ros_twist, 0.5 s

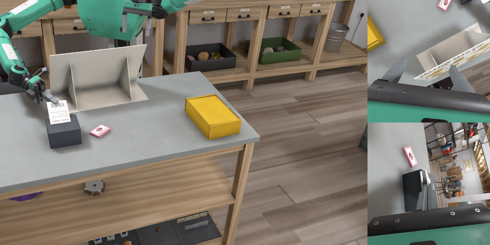R 740 4 971, 30 92 -26, 25 19 95, 0. L 449 250 1202, 26 -1 -97, 0 -100 1, 90. Base. Camera 1977 749 1823, -82 -14 -56, -21 97 7

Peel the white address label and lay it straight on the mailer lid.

right_twist: {linear: {x: -0.083, y: -0.196, z: 0.053}, angular: {x: 0.00, y: -0.01, z: -0.17}}
right_gripper: {position: 0.000}
left_twist: {linear: {x: 0.000, y: -0.001, z: 0.000}, angular: {x: 0.00, y: 0.00, z: 0.00}}
left_gripper: {position: 0.090}
cmd_vel: {linear: {x: 0.000, y: 0.000}, angular: {z: 0.000}}
